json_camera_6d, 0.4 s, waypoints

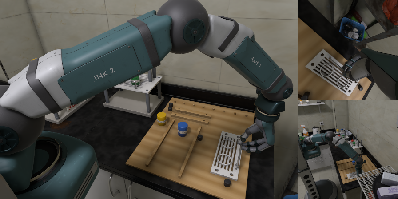R 320 152 714, -54 54 64, 71 71 0, 2, tips 15 38 124, 24 54 125, 7 55 125. Base. Camera 601, -6 -84 -53
{"arm": {"position": [0.320, 0.152, 0.714], "rotation": [0.453, -0.455, 0.767, 0.709, 0.705, 0.000], "gripper": 0.002, "thumb": [0.015, 0.038, 0.124], "index": [0.024, 0.054, 0.125], "middle": [0.007, 0.055, 0.125]}, "base": [0.000, 0.000, 0.000]}

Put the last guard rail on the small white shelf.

{"arm": {"position": [0.319, 0.155, 0.717], "rotation": [0.451, -0.456, 0.767, 0.710, 0.704, 0.001], "gripper": 0.000, "thumb": [0.016, 0.044, 0.122], "index": [0.023, 0.050, 0.125], "middle": [0.006, 0.053, 0.124]}, "base": [0.000, 0.000, 0.000]}
